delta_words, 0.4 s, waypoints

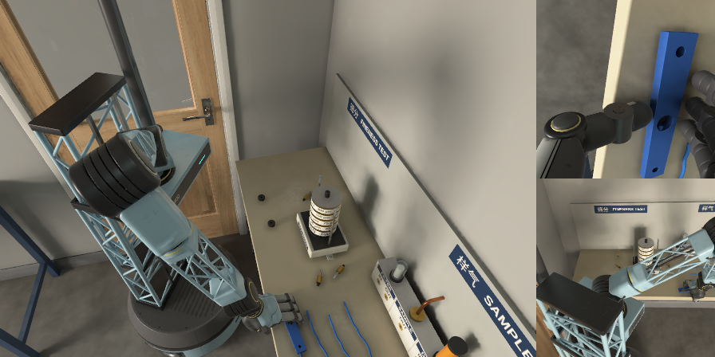R 0 1093 421, 33 93 13, 88 -35 32, 40, tips 0 13 159, 30 77 178, 0 76 178, -30 76 178. Base. Camera 1093, -1 71 70, 100 2 0

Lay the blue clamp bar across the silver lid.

R down 5 tipaway 0 open 4t500495505i500501500m500499501r500501500 B500500500
